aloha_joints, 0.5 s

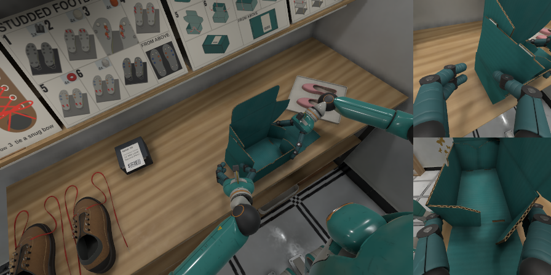R joints 47 47 -40 73 122 -66 5, 503 -119 851, -2 89 -46, 100 2 0, 126, tips 0 -77 144, 12 79 144, -12 76 145. L joints 45 62 -48 138 19 -63 152, 465 124 952, 76 -36 -54, -42 -91 1, 46, tips 0 28 144, 12 -35 147, -12 -35 147. Torso joints 475. Base. Camera 203 298 1636, 51 -19 -84, -48 -87 -10
[0.781, 1.084, -0.838, 2.406, 0.333, -1.106, 2.645, 0.37, 0.000, 0.028, 0.144, 0.012, -0.035, 0.147, -0.012, -0.035, 0.147, 0.827, 0.815, -0.693, 1.279, 2.128, -1.147, 0.089, 1.00, 0.000, -0.077, 0.144, 0.012, 0.079, 0.144, -0.012, 0.076, 0.145, 0.475, 0.000, 0.000, 0.000]

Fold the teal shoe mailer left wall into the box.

[0.841, 0.996, -0.874, 2.364, 0.371, -1.215, 2.639, 0.56, 0.000, 0.052, 0.146, 0.012, -0.035, 0.147, -0.012, -0.035, 0.146, 0.827, 0.807, -0.695, 1.281, 2.126, -1.142, 0.083, 0.97, 0.000, -0.057, 0.150, 0.012, 0.059, 0.151, -0.012, 0.059, 0.150, 0.475, 0.000, 0.000, 0.000]
